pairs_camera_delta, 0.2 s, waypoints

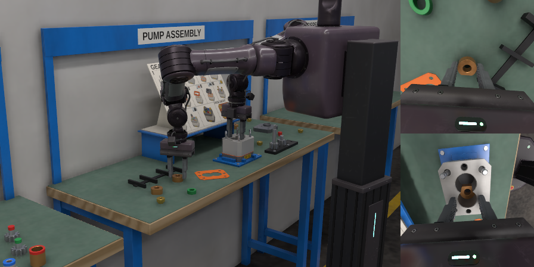R 139 7 1902, -1 97 25, 79 16 -59, 45. L -78 142 1693, 0 97 26, -97 -7 24, 38. Base. Camera 1444, 1 -97 -26

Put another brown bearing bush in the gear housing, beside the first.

R: position x=+6 y=-26 z=-1 rotation rx=+0.0 ry=+0.5 rz=+0.0 grip=-4 | L: position x=+4 y=-21 z=+0 rotation rx=+0.0 ry=+6.3 rz=+1.6 grip=-16 | base forward=+0 left=+0 turn_left=+0.0
